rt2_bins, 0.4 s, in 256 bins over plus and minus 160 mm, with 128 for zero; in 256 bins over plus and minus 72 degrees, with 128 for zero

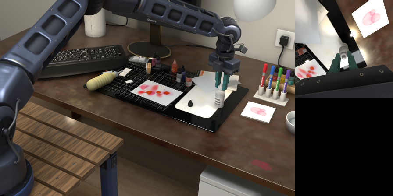R 446 738 851, 0 0 -100, 96 -28 0, 22. Camera 916 -572 1658, -44 72 -54, 85 52 1

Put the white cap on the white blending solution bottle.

0 128 128 128 128 128 111 255
